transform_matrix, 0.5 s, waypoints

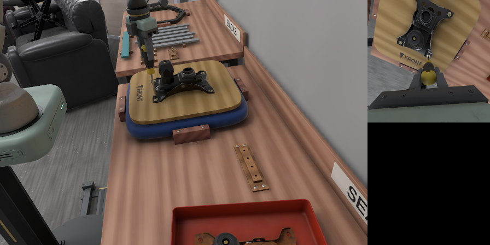R 450 158 256, 0 0 -100, 51 -86 0, 31. Base. Camera 492 -770 624, 4 81 -58, 99 -13 -11
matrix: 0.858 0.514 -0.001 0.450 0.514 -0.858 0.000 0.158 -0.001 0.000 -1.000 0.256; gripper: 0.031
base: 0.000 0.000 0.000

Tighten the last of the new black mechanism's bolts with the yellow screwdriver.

matrix: 0.472 0.882 0.000 0.450 0.882 -0.472 -0.002 0.159 -0.002 0.001 -1.000 0.263; gripper: 0.021
